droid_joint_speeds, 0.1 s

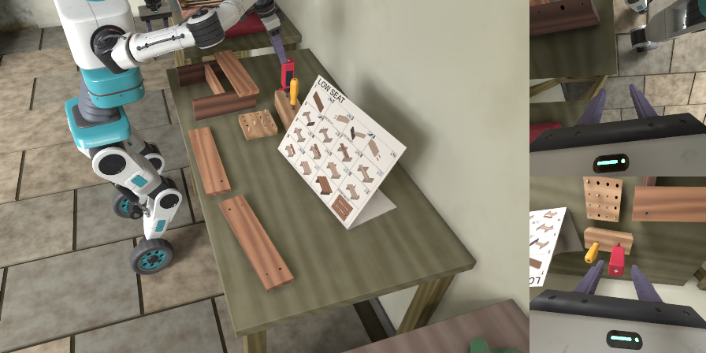R joints 116 39 -108 81 -84 81 -127, 602 -259 252, 30 -6 -95, 21 98 0, 64. L joints 121 74 -123 139 -87 82 -32, 298 281 118, 0 0 -100, -100 8 0, 56. Torso joints 332. Base. Camera -66 -1475 998, 32 64 -70, 90 -44 0

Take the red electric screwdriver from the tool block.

[-0.07, 0.00, -0.02, -0.01, -0.04, -0.06, 0.00, 0.50, 0.00, 0.00, 0.00, 0.00, 0.00, 0.00, 0.00, 0.57, -0.001, 0.000, 0.000, 0.00]
